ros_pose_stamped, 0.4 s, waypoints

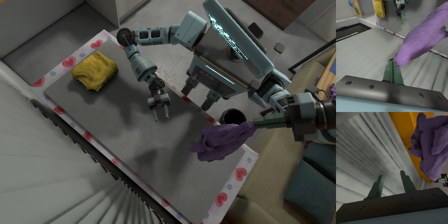R 469 -124 229, 74 60 30, -67 66 35, 45. L 452 120 652, 41 -62 -67, 27 78 -56, 2. Base. Camera 718 -85 1086, -32 -3 -95, -54 83 16
right_pose: {position: {x: 0.4686, y: -0.1241, z: 0.2292}, orientation: {x: -0.089, y: 0.587, z: 0.405, w: 0.696}}
right_gripper: {position: 0.0454}
left_pose: {position: {x: 0.4520, y: 0.1201, z: 0.6522}, orientation: {x: 0.062, y: 0.911, z: -0.324, w: 0.247}}
left_gripper: {position: 0.0019}
base: {forward: 0.0000, left: 0.0000, turn_left: 0.000}

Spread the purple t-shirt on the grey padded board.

right_pose: {position: {x: 0.4129, y: -0.0983, z: 0.2245}, orientation: {x: -0.212, y: 0.505, z: 0.432, w: 0.716}}
left_pose: {position: {x: 0.4520, y: 0.1200, z: 0.6523}, orientation: {x: 0.063, y: 0.911, z: -0.324, w: 0.247}}
left_gripper: {position: 0.0000}
base: {forward: 0.0000, left: -0.0001, turn_left: 0.000}
